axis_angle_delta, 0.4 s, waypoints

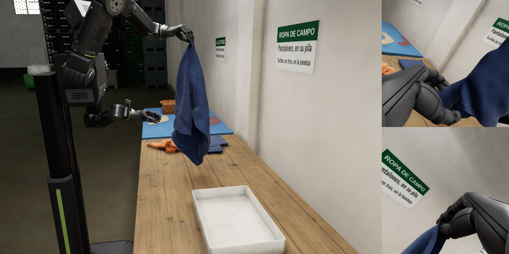R 559 -56 1511, 70 -25 -67, 63 -23 74, 0, tips 10 33 105, 19 41 105, 4 44 106, -11 38 103, -23 40 92. L 380 4 1130, 83 -47 -29, -49 -87 0, 49, tips 13 -9 104, 18 -71 105, 4 -70 105, -10 -71 102, -23 -73 92. Base. Camera 363 -1360 1470, 14 95 -28, 99 -15 -1

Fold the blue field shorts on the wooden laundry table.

right position: 0.0 0.0 0.1; thumb: 0.7 3.4 -1.9; index: -0.4 -2.0 -1.1; middle: 0.0 -1.1 -0.6; ring: 0.0 0.0 0.0; little: 0.0 0.0 0.0
left position: 0.0 0.0 0.0; gripper: 5.0; thumb: 0.0 0.0 0.0; index: 0.0 0.1 0.0; little: 0.0 0.0 0.0
